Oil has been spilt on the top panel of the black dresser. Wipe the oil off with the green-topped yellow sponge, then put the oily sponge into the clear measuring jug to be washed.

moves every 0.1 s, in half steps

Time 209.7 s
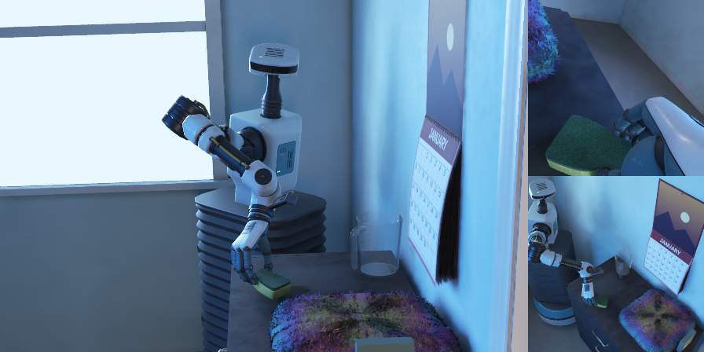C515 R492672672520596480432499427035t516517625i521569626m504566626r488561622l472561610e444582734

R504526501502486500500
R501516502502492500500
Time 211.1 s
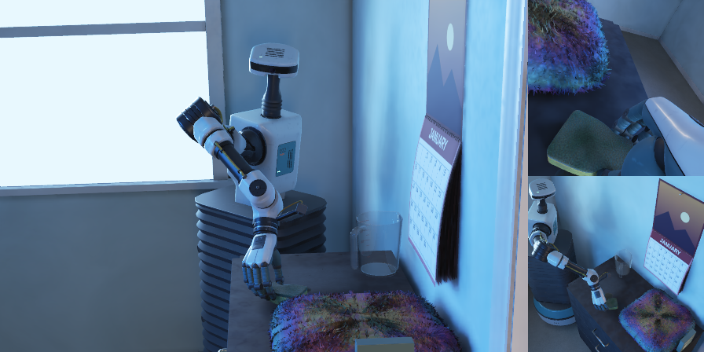C515 R501675657524596488454500411036t515517625i521569626m504566626r488561622l472561610e455583730

R555502518498476500500
R551502537498480500500
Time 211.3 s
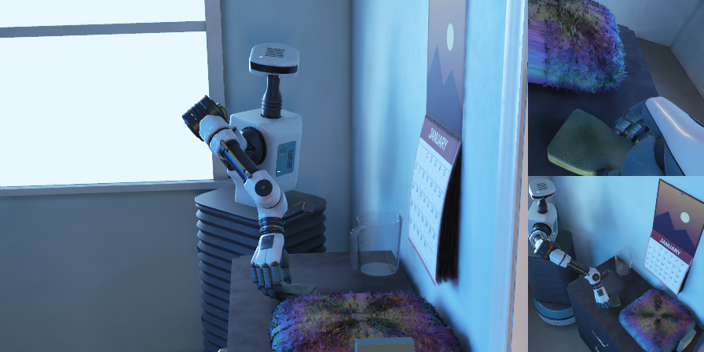C515 R508676659525596490464500407036t515517625i521569626m504566626r488561622l472561610e458582730

R543502552500486500500
R535502558500490500500
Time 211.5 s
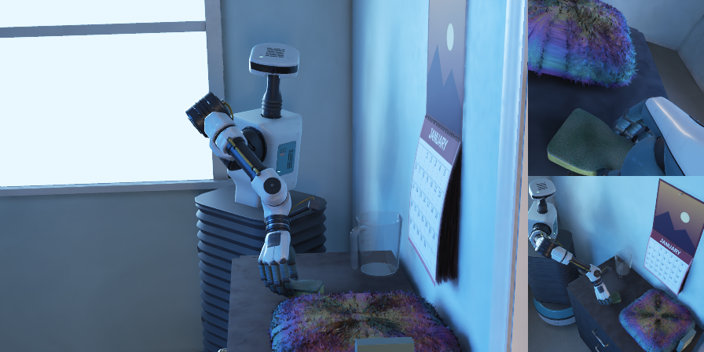C515 R512676664526596492468500405036t516517625i521569626m504566626r488561622l472561610e461580731

R528502560
R519502564
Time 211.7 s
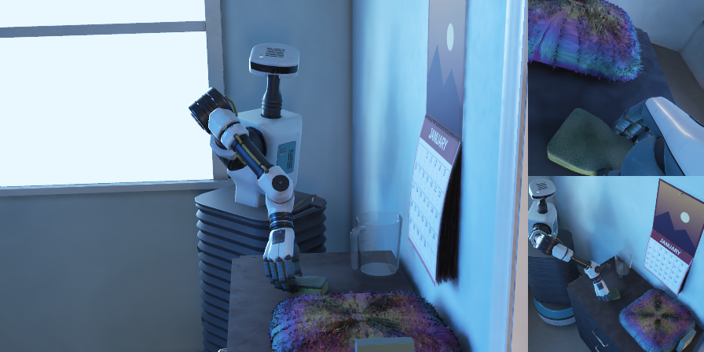C515 R515676670526596492470500405036t516517625i521569626m504566626r488561622l472561610e462577732

R505502565500506500500
R491502564500512500500
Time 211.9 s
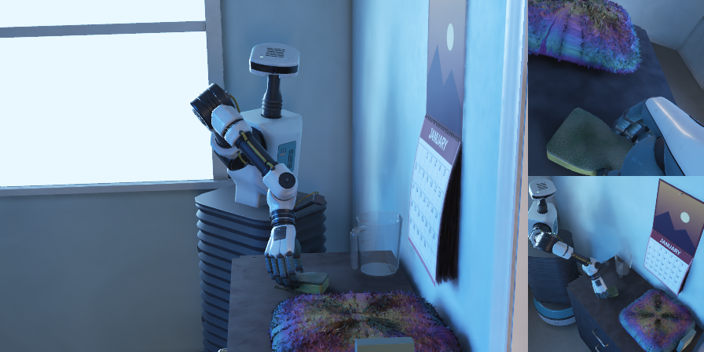C515 R515676676526596491467500405036t516517625i521569626m504566626r488561622l472561610e463575733

R474502557500520500500
R459504550500528500500
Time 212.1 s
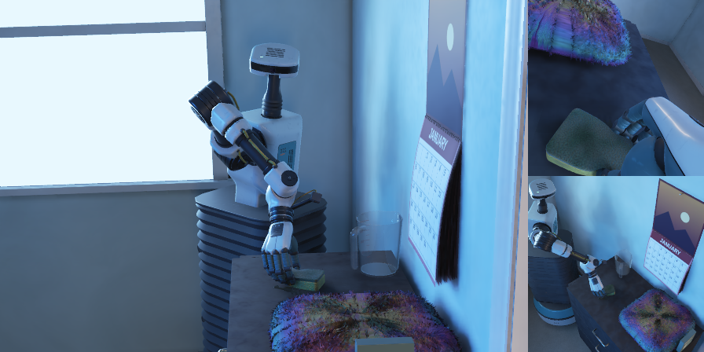C515 R512676682525596489460500408036t516517625i521569626m504566626r488561622l472561610e462573735

R448504537502532500500
R443502521502532500500
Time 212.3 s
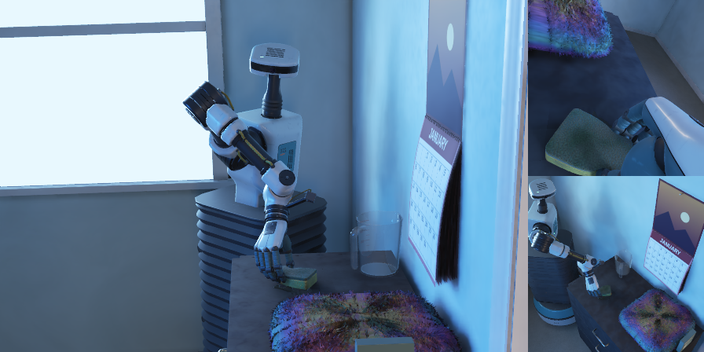C515 R507676685524596486450500413036t516517625i521569626m504566626r488561622l472561610e458574735

R443502498500528500500
R448504479500524500500
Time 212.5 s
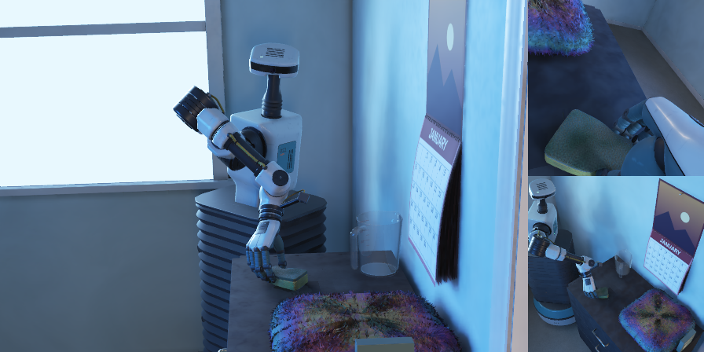C515 R501676684523596484442500418036t516517625i521569626m504566626r488561622l472561610e452577735

R454504462500518502500
R460502451500512502500
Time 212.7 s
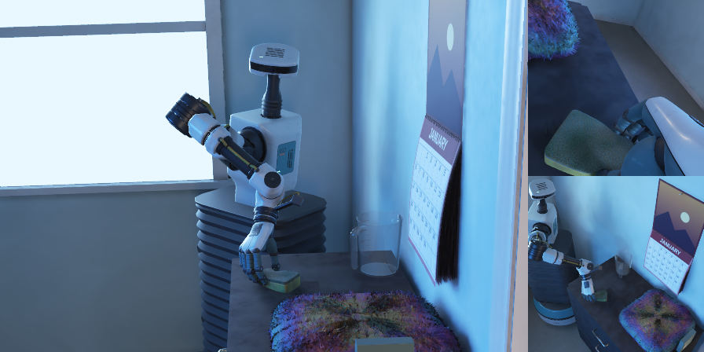C515 R496676680522596483438500422036t516516625i521569626m504566626r488561622l472561610e447580734

R468502445500508502500
R475502440
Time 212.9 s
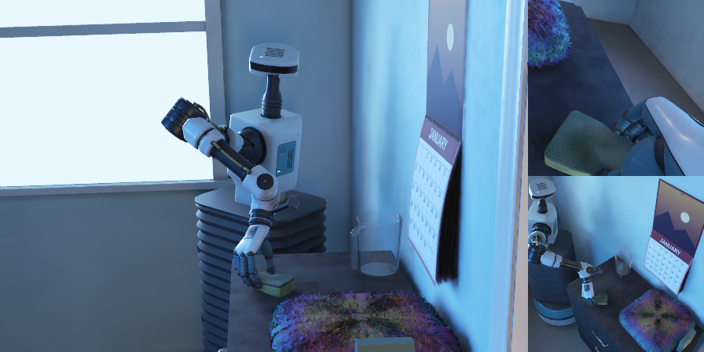C515 R493676674521596483436500423036t516516625i521569626m504566626r488561622l472561610e444583734

R487502437500498502500
R503502439500490500500
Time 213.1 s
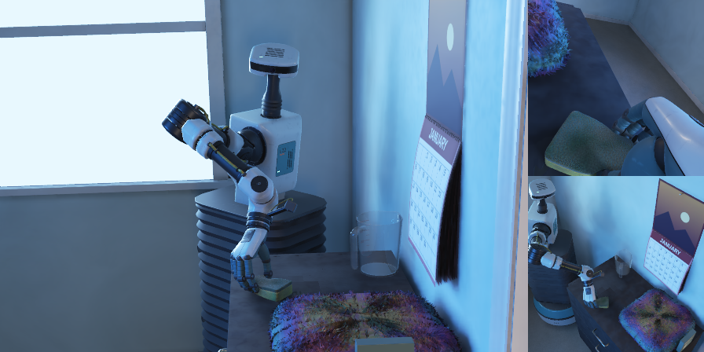C515 R492676668521596483437500422036t515516625i521569626m504566626r488561622l472561610e445585733

R522502444500480500500
R541502452498474500500
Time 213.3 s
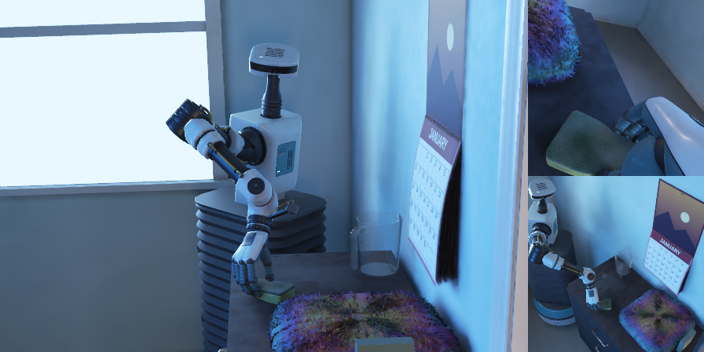C515 R495676662523596485443501418036t515516625i521569626m504566626r488561622l472561610e448584732

R553502468498470500500
R559502486498468500500
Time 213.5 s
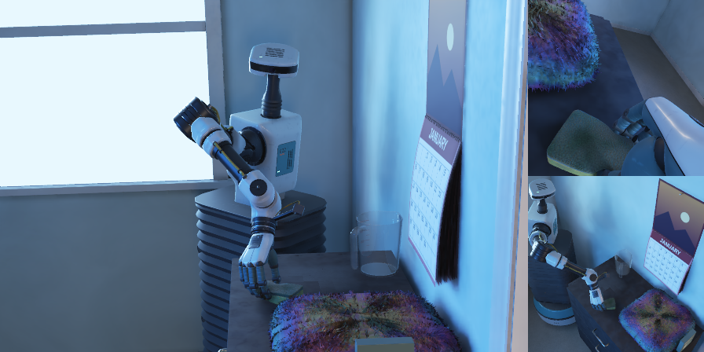C515 R500676659524596487452500412036t515516625i521569626m504566626r488561622l472561610e453583731

R557502510500472500500
R553502529500478500500
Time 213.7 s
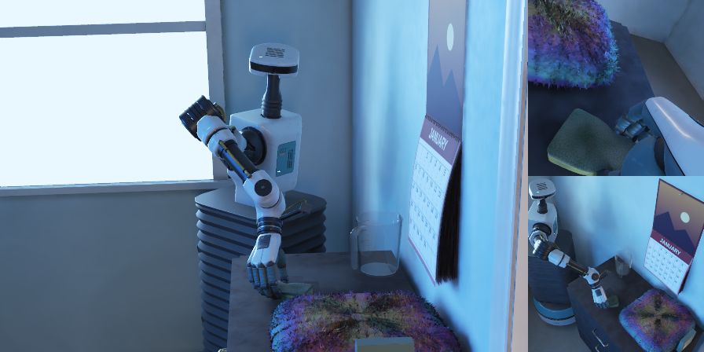C515 R506676661525596490460500408036t515517625i521569626m504566626r488561622l472561610e456582730

R544502548500486500500
R533502560498492500500
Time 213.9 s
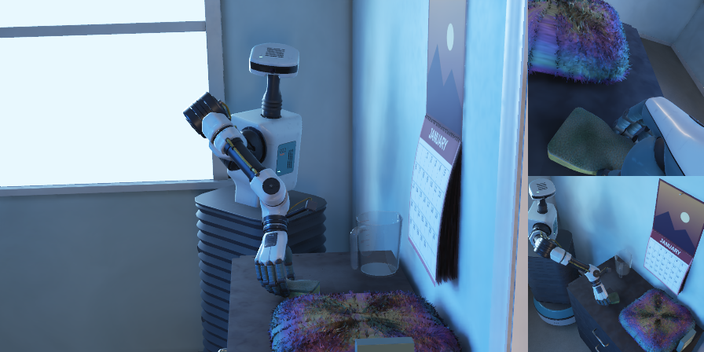C515 R510676665525596491464500407036t515517625i521569626m504566626r488561622l472561610e459580731

R519502564498500500500
R505502565500506500500
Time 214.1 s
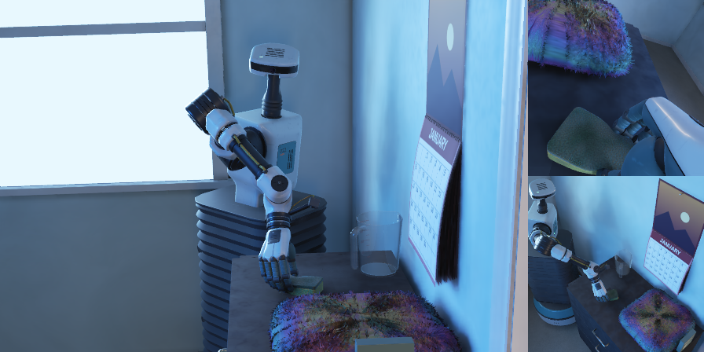C515 R512676671526596490464500407036t516517625i521569626m504566626r488561622l472561610e460578732

R484502558500516500500
R462502544500524500500
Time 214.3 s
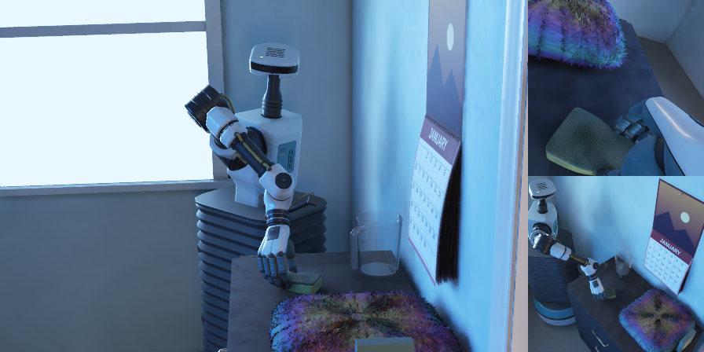C515 R510676677525596488458500409036t516517625i521569626m504566626r488561622l472561610e460576733

R450504521500528500500
R448504495502526500500
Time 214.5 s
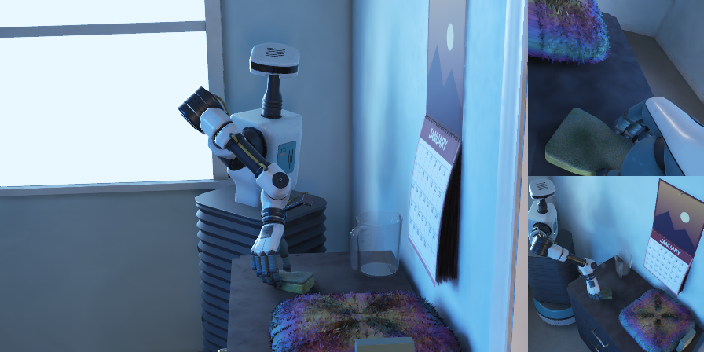C515 R505676678524596486450500413036t516517625i521569626m504566626r488560622l472561610e455577734

R456502469502518500500
R473502452500506500500
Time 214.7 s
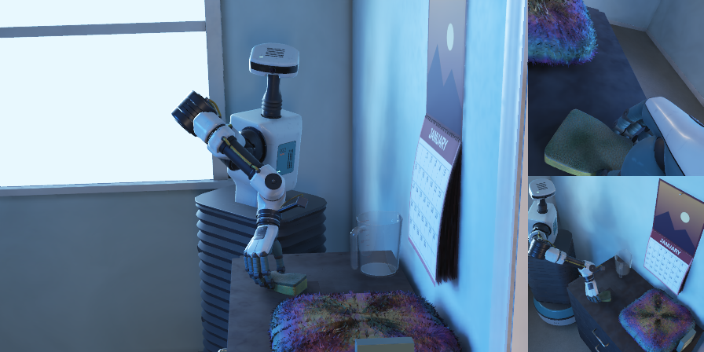C515 R501676674524596485446501416036t516516625i521569626m504566626r488560622l472561610e451579733

R500502449500492502500
R521504464500484502500
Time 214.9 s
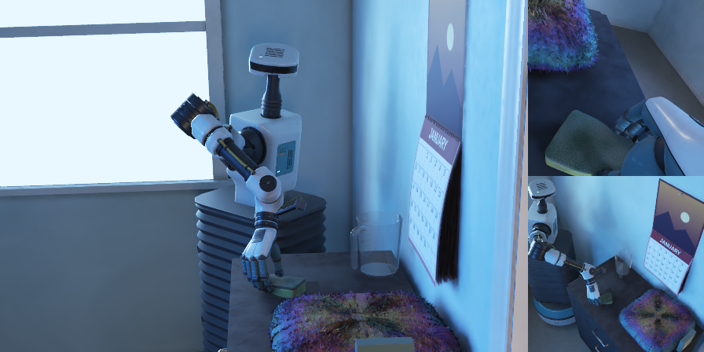C515 R501676669524596486449500414036t515516625i521569626m504566626r488560622l472561610e451581732

R530502489500484502500
R524502510498490500500
